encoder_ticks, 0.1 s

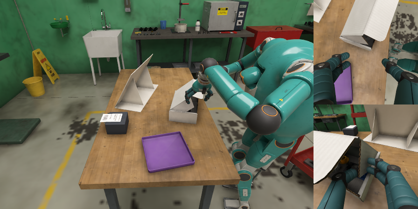R joints 22 51 -38 131 6 -47 138, 461 -120 915, 80 44 -40, 48 -88 -1, 1, tips 0 -8 145, 12 11 147, -12 8 146. L joints 59 70 -36 120 94 -81 79, 416 180 1004, 14 -38 -92, -94 -33 0, 76, tips 0 47 146, 12 -46 147, -12 -46 147. Torso joints 482. Base. Camera 415 1014 1495, 21 -81 -54, -97 -24 -2
2300,2628,1618,3544,2114,1515,3614,1,0,-8,145,12,11,147,-12,8,146,2718,2849,1638,3412,3113,1130,2942,76,0,47,146,12,-46,147,-12,-46,147,482,0,0,2048

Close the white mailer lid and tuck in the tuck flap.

2305,2633,1613,3540,2124,1517,3611,0,0,3,140,12,-4,141,-12,6,145,2823,2761,1593,3336,3144,1036,2903,76,0,47,146,12,-46,147,-12,-46,147,482,0,0,2048
